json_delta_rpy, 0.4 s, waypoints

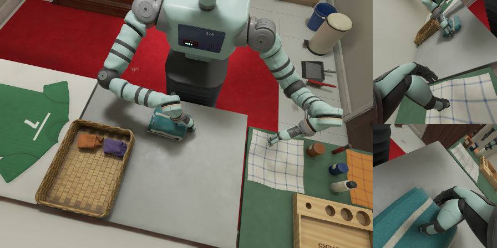R 405 -1 20, -2 -22 -97, 6 97 -22, 54, tips 13 6 105, 17 72 106, 4 73 105. L 430 393 128, 1 0 -100, -49 87 0, 50, tips 12 -8 105, 18 -70 105, 4 -71 105. Base. Camera 793 36 883, -42 -3 -91, -19 98 6

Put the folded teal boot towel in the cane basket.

{"right": {"position": {"x": -0.4, "y": -0.8, "z": -3.8}, "rotation": {"roll": 0.0, "pitch": -0.1, "yaw": 0.0}, "grip": 0.45, "thumb": {"thumb_x": -0.1, "thumb_y": 1.6, "thumb_z": 0.0}, "index": {"index_x": -0.1, "index_y": -4.6, "index_z": -0.1}, "middle": {"middle_x": 0.0, "middle_y": -5.4, "middle_z": -0.1}}, "left": {"position": {"x": 0.1, "y": 0.5, "z": -0.3}, "rotation": {"roll": 0.1, "pitch": 0.4, "yaw": 0.0}, "grip": 0.62, "thumb": {"thumb_x": 0.0, "thumb_y": 0.4, "thumb_z": 0.0}, "index": {"index_x": 0.0, "index_y": -0.2, "index_z": 0.0}, "middle": {"middle_x": 0.0, "middle_y": -0.5, "middle_z": -0.1}}, "base": {"forward": 0.1, "left": 0.6, "turn_left": 0.0}}
